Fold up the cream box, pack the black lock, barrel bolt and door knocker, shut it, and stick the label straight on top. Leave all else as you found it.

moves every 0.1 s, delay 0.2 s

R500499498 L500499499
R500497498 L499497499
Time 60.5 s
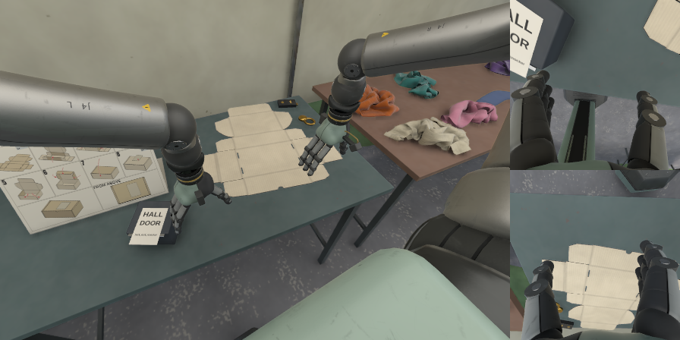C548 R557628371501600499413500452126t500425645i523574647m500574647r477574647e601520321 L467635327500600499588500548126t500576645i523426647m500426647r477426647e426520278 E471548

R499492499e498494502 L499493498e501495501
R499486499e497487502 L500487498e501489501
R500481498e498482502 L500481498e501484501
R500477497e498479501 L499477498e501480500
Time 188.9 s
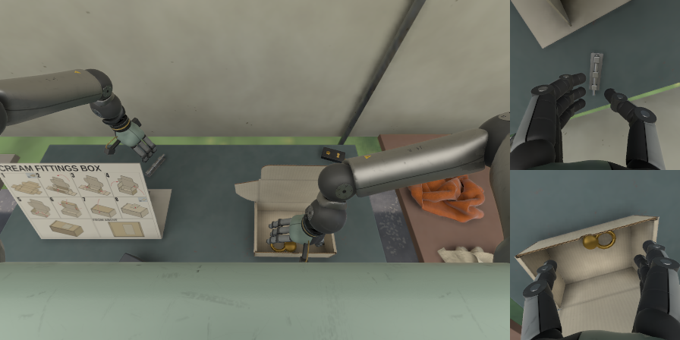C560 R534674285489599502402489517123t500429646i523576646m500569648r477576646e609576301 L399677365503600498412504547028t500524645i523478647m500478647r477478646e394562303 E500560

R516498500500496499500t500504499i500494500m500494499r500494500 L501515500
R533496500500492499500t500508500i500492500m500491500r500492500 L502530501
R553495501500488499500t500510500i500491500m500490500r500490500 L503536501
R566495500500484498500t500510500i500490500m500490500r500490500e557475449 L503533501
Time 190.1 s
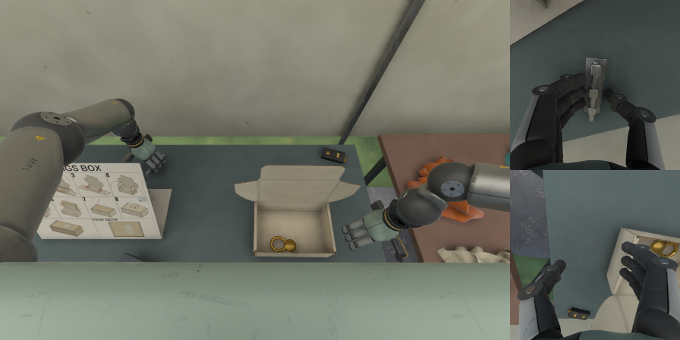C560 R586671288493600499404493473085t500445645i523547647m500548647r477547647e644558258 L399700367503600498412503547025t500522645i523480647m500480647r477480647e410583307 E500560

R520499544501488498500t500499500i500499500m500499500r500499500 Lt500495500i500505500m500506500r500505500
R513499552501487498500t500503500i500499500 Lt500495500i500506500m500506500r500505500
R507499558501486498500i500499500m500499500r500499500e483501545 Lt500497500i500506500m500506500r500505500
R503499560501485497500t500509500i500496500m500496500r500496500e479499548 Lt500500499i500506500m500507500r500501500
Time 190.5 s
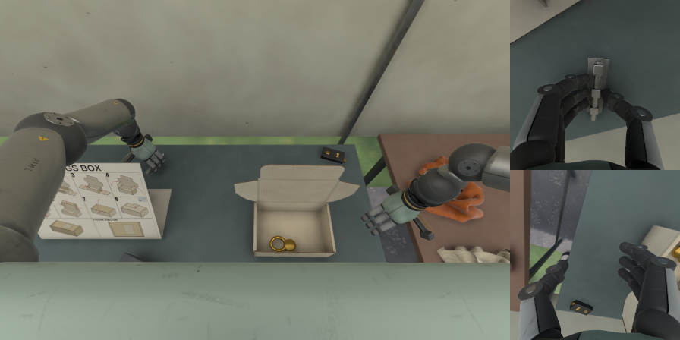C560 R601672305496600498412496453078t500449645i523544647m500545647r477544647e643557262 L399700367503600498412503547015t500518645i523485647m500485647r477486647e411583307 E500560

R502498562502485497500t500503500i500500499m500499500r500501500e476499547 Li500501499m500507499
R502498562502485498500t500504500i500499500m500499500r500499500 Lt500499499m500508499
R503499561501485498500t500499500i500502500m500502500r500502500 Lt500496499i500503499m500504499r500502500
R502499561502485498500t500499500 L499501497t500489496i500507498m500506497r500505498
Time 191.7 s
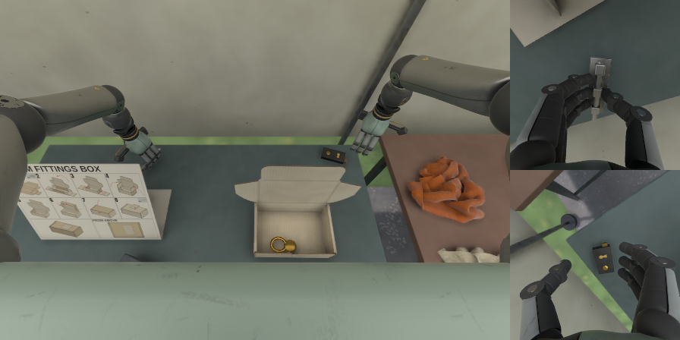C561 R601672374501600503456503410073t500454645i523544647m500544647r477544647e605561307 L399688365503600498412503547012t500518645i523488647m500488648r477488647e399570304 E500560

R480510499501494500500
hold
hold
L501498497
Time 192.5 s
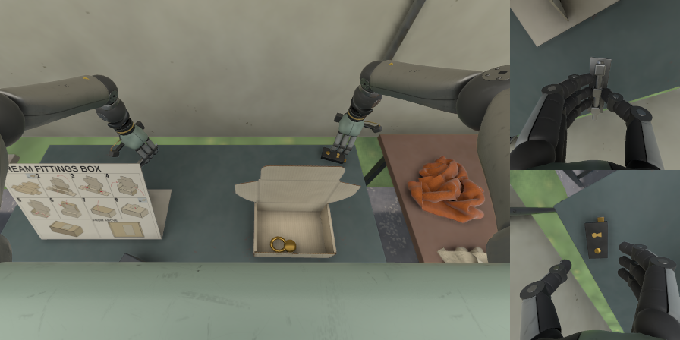C561 R585676378501600505469505405073t500454645i523544647m500545647r477544647e596563311 L399682366503600498412503547012t500518645i523488647m500488648r477488647e397566304 E500560

R501522498500501500500 L525497499500504500500
R502531498 L545496499501508500500
R502533498 L562496498501511501500e520494514
R501531498 L569495498501513501500e526495516
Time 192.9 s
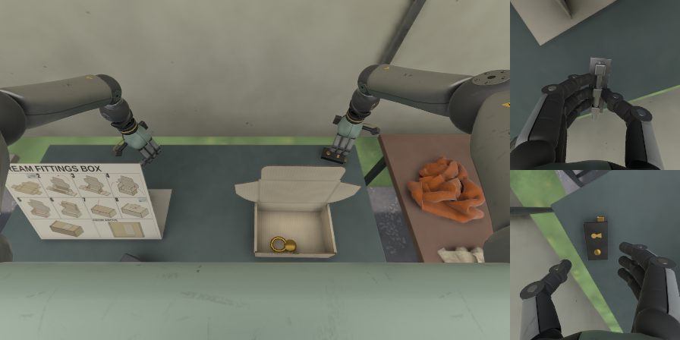C560 R586681378501600505468505405072t500454645i523544647m500544647r477544647e595567311 L404682366503600498413504550012t500518645i523488647m500488648r477488647e398566305 E500560

R501527498 L563495498500512501500
R501520498 L557496497500510500500
R500514497 L557496495501510500500
R500508497t500503500i500496500m500497500r500497500 L554496489501510500500
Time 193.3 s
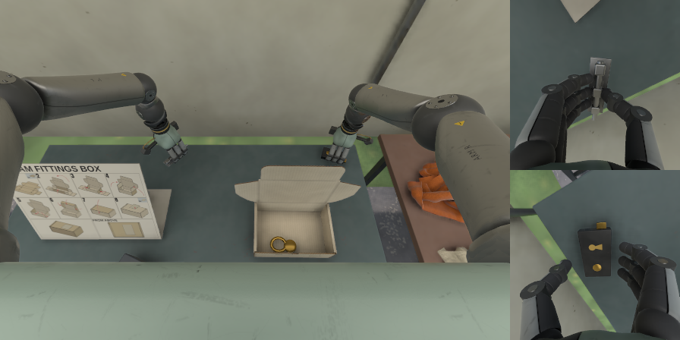C561 R586695378501600505468505405072t500454645i523544647m500544647r477544647e585578311 L431681365501600499423502564012t500518645i523488647m500488648r477488647e406564310 E500560

Rt500505500i500495500m500495500r500495500 L548495481500510500500
R500499497i500495500m500495500r500495500 L538496471500509500500e511495505
Rt500505500i500495500m500495500r500495500 L528496462501509501500e500495501
Rt500505500i500495500m500495500r500495500 L518496453501510500500e491497498
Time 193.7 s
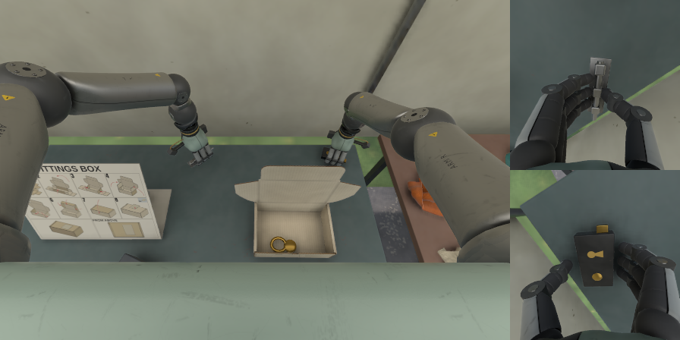C561 R586699378501600505468505405066t500457645i523541647m500541647r477540647e579584310 L456679359501600499435501576012t500518645i523488647m500488648r477488647e415562314 E500560

Rt500505500i500495500m500495500r500495500 L510496445500510500500
R499498497t500505500i500495500m500495500r500495500 L505496440500511500500
Rt500505500i500495500m500495500r500495500 L504497436501512500500
Rt500505500i500495500m500495500r500495500 L503497436501512500500e488501494
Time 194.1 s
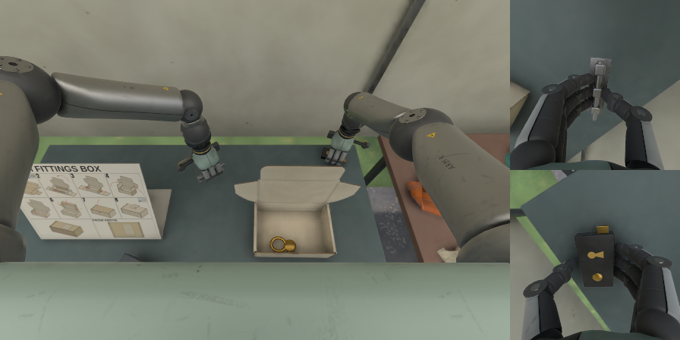C561 R586700378501600505468505405057t500461645i523537646m500536647r477536647e579584310 L463678341500600500446500584012t500518645i523488647m500488648r477488647e410561312 E500560

Rt500505500i500495500m500495500r500495500 L503497435500512500500e494502496
Rt500501500i500499500m500499500r500499500 L504496439500511500500e499504498
Rt500507498i500498499m500497499r500497499 L504497445500510500500
R500494497t500513497i500495499m500494499r500494499 L509497457500509500500
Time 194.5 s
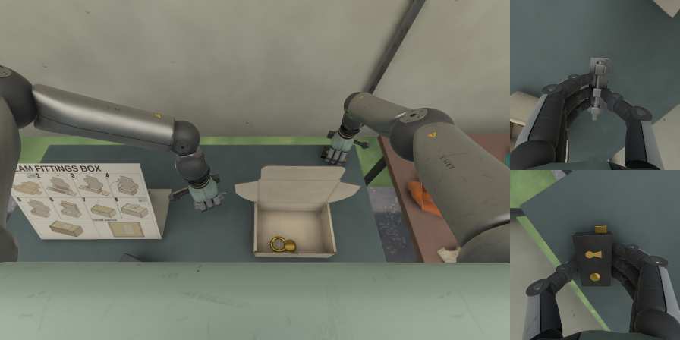C560 R586699378501600505468505405049t500465645i523533647m500532647r477532647e579584311 L465677314500600501462499592012t500518645i523488647m500488648r477488647e404561310 E500560

R500488497t500518495i500492498m500491498r500491498 L517497472500507501500
R500479499t500517496 L518497484500504501500
R500471498i500490499m500490498r500490498 L510497494
R500464498 L502498498
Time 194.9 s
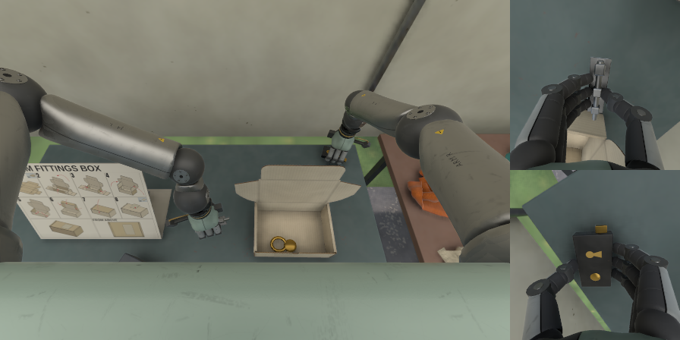C560 R586697378501600505468505405047t500467645i523532646m500532647r477531647e582581311 L469676295500600502474498597011t500518645i523488647m500488648r477488647e409564311 E500560

R499461497
R499468498
R499483498
hold
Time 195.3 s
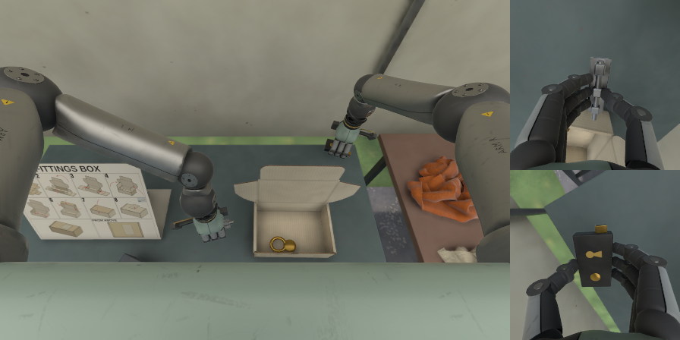C561 R585684378501600505468505405047t500467645i523532647m500532647r477531647e593569311 L471675293499600502475498597011t500518645i523488647m500488648r477488647e411565312 E500560

hold
hold
R504497483500504500500
R508496466500508500500
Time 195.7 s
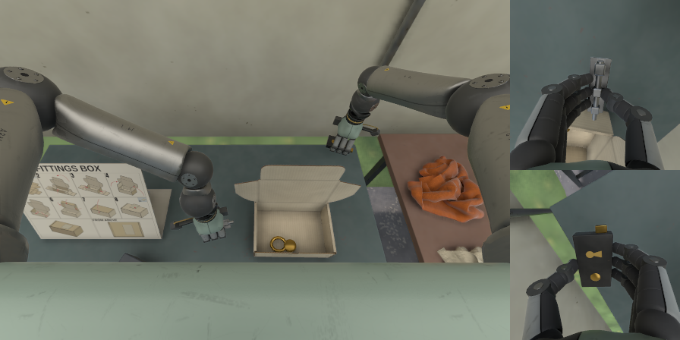C561 R586680378501600505468505405047t500467645i523532647m500532647r477531647e594567311 L471675293499600502475498597011t500518645i523488647m500488648r477488647e411565312 E500560

R513495452500512500500
R516495443500514501500e549490468
R517495438500515501500e547491464
R516495437500515501500e542494462
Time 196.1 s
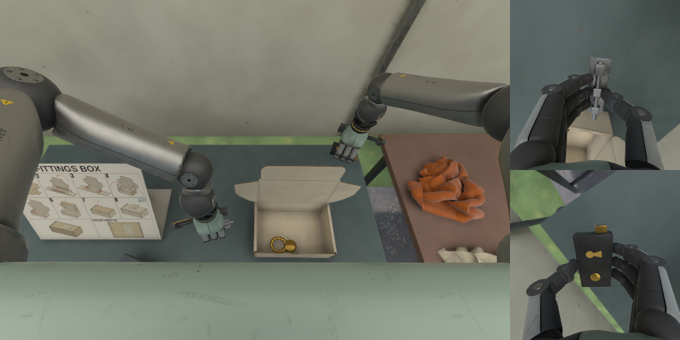C561 R589680365502600505458505409047t500467645i523532647m500532647r477531647e609564304 L471675293499600502475498597011t500518645i523488647m500488648r477488647e411565312 E500560

R514496439500515500500e536495462
R513496442500514500500
R514496443500514501500
R515496441499514501500
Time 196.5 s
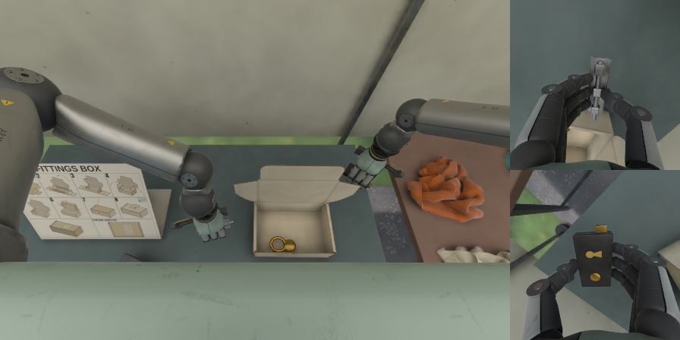C560 R596679339503600505438506422047t500467645i523532647m500532647r477531647e628561287 L471675294499600502475498597011t500518645i523488647m500488648r477488647e411565312 E500560

R515496440499514500500
R514495442500514500500
R510496445500513500500
R504496451500512500500
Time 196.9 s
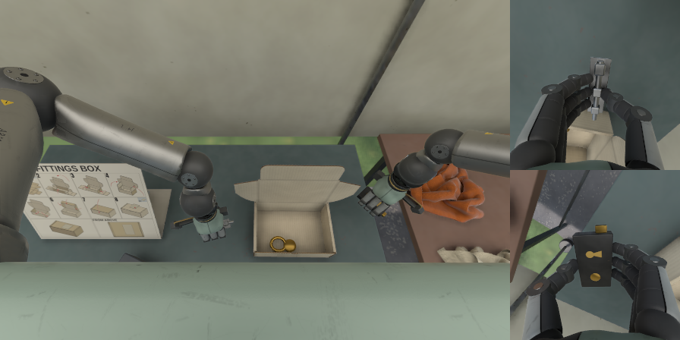C560 R603677314503600505423505437047t500467645i523532647m500532647r477531647e640559267 L471675294499600502475498597011t500518645i523488647m500488648r477488647e411565312 E500560

R494496461500510500500
R484496471500508500500
R471496483500508500500
R460496493499510501500e492506531
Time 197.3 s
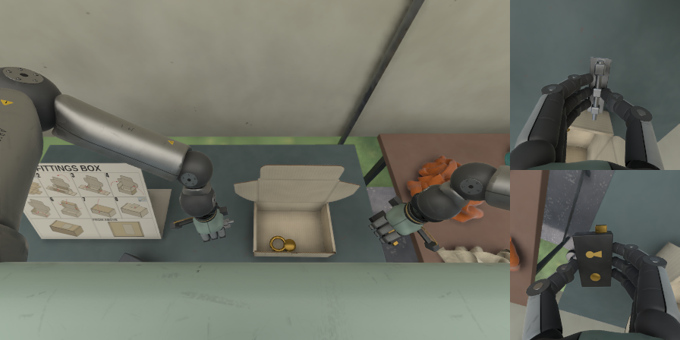C560 R604676293504600505412506452047t500467645i523532647m500532647r477531647e646558251 L471675294499600502475498597011t500518645i523488647m500488648r477488647e410565313 E500560

R451495503499512501500e483508551
R446495511500513500500
R443496512500513500500
R442496512500514500500
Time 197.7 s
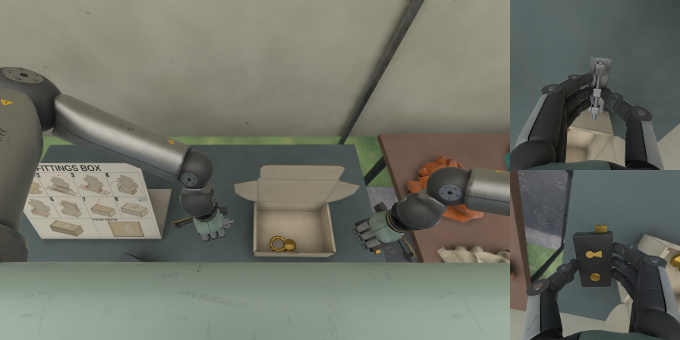C560 R589675290504600504406505466047t500467645i523532647m500532647r477531647e642560262 L471675294499600502475498597011t500518645i523488647m500488648r477488647e410565313 E500560

R439495512500515500500e451515562
R435495513500516501500e442513559
R444495512500514501500e448509545
R460499508500510500500
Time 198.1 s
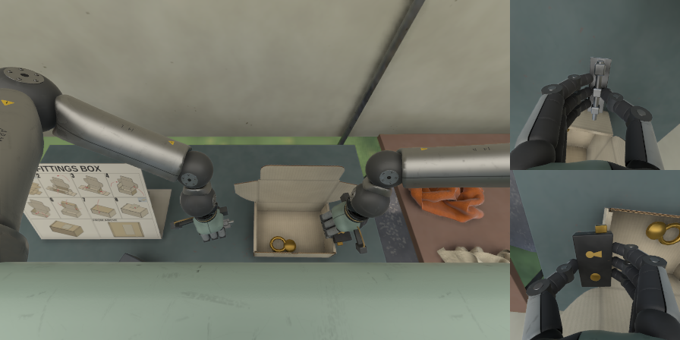C560 R564674295505600503401505486047t500467645i523532647m500532647r477531647e625567289 L471676294499600502475498597011t500518645i523488647m500488648r477488647e411565312 E500560

R479513504501505500500
R494528499
R501535498
R502536499
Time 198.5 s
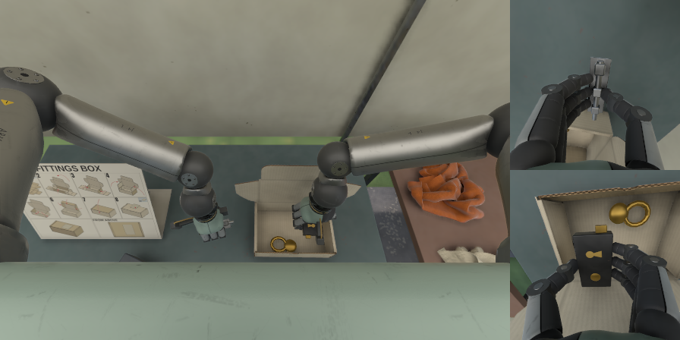C560 R546677299506600503400506501047t500467645i523532647m500532647r477531647e608575302 L471675294500600502475498597011t500518645i523488647m500488648r477488647e412565312 E500560

R500533500
R499528500e494514497
R499519499e495508499
R500511499500501500500t500512498i500493499m500493499r500493499
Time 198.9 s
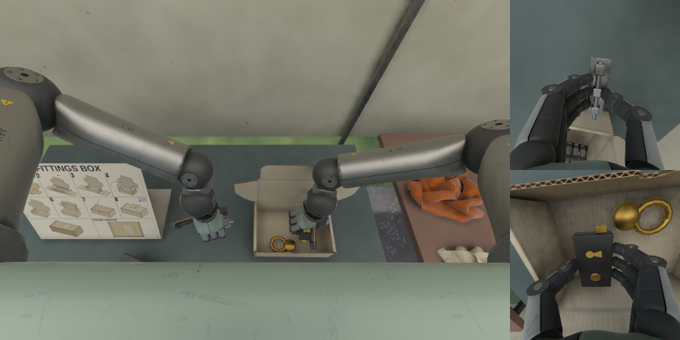C560 R546693300505600503400505501047t500467645i523532647m500532647r477531647e605583300 L471675294499600502475498597011t500518645i523488647m500488648r477488647e411565312 E500560

R501505499t500504500i500498500m500498500r500498500
Rt500499500i500501500m500501500r500501500
hold
Ri500501500m500501500r500501500 L500499499
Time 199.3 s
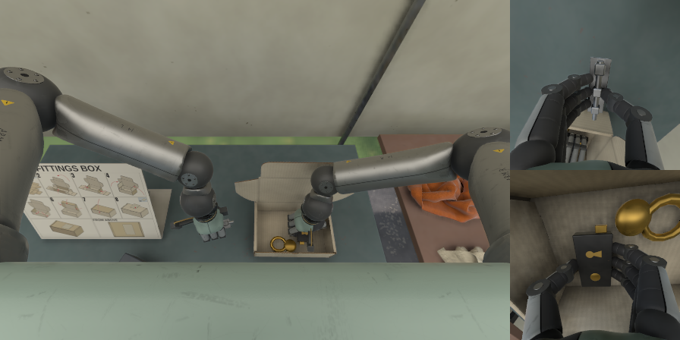C560 R546698300506600503400506502048t500466645i523532647m500532647r477531647e604585300 L471676294499600502475498597011t500518645i523488647m500488648r477488647e411565312 E500560

Rt500500499i500501500m500501500r500501500
R499499499t500498500i500503500m500503500r500503500
Rt500493500i500506500m500506500r500507500
Rt500493500m500506500
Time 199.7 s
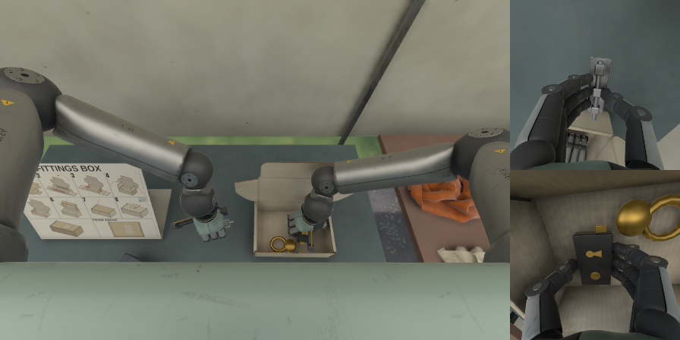C560 R546698300505600503400505502052t500464645i523534647m500534647r477533647e604585300 L471676294499600502475498597011t500518645i523488647m500488648r477488647e411565312 E500560

Rt500495500
Rt500498500
hold
hold
hold
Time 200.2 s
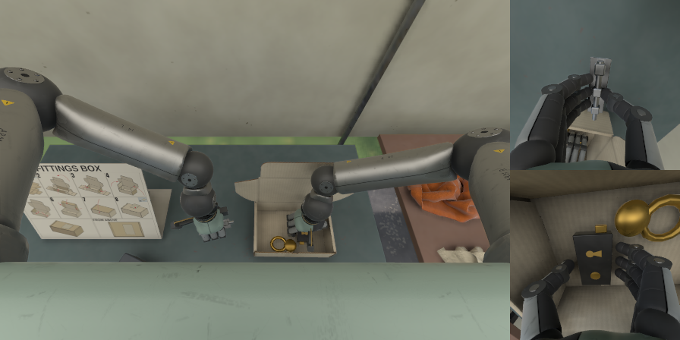C560 R546698300505600503400505502063t500458645i523539647m500539647r477539647e604585300 L471676294499600502475498597011t500518645i523488647m500488648r477488647e411565312 E500560

R500484499
R500469499
R500464499
R500465498e504480506 L502499499
R500464499e503478507 L513498500
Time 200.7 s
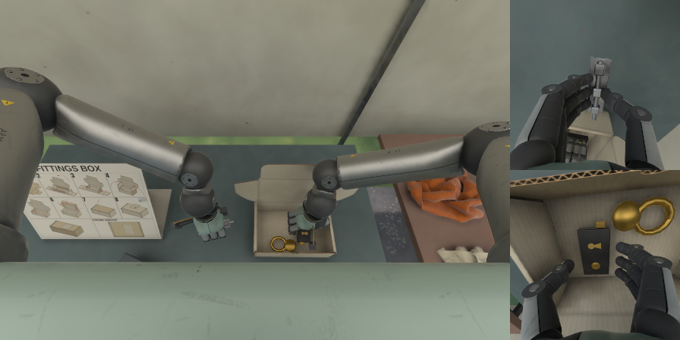C560 R546690300505600503400505502063t500458645i523539647m500540647r477539647e606582300 L471676294499600502475498597011t500518645i523488647m500488648r477488647e411565312 E500560

R503466499501499500500t500499500i500502500m500502500r500502500 L526497502
R516476496503498501500t500495500i500505500m500505500r500505500 L539497503
R530486492505497503500t500492500i500509500m500508500r500509500 L548497504e546503511
R539490489507495505500t500492500m500508500e552482458 L546497503e543502508
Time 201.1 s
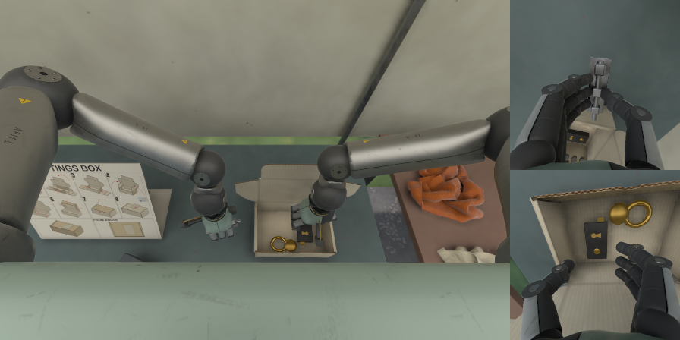C560 R549674299504600505400504500066t500457645i523541647m500541647r477541647e613571300 L482675295500600502475498597011t500518645i523488647m500488648r477488647e422566315 E500560

R543489488508495506500e557480443 L539496502e535501504
R543488487508495506500 L534497502e531501503
R542488488507495505500 L533497503
R542488488507494505500 L534497504
